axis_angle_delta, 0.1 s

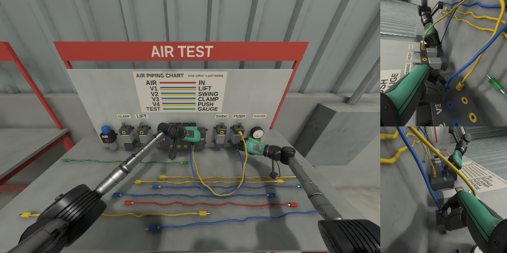R 647 -272 907, 75 30 -59, 0 89 46, 0, tips 18 38 123, 17 60 126, 7 45 62, -11 43 56, -22 42 51. L 643 -14 959, 66 1 -75, -2 100 0, 1, tips 17 -37 124, 18 -60 125, 7 -45 63, -10 -43 56, -22 -42 51. Base. Head 0 30. Camera 111 0 1394, 84 0 -54, 0 -100 0

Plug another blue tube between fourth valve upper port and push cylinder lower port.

right position: 1.0 -0.3 -0.1; rotation: 0.01 -0.31 -0.95 0.9; gripper: 0.0; thumb: 0.1 2.9 -1.4; index: 0.5 -3.2 -1.6; middle: 0.0 0.0 0.0; ring: 0.0 0.0 0.0; little: 0.1 0.0 0.0
left position: 0.0 -0.1 0.0; rotation: -0.06 0.99 -0.09 0.2; gripper: 0.2; thumb: 0.0 0.1 0.0; index: 0.0 -0.1 0.0; middle: 0.0 0.0 0.1; ring: 0.0 0.0 0.0; little: 0.1 0.0 0.0
base: 0.0 0.0 0.0
head: 0.2 -0.1
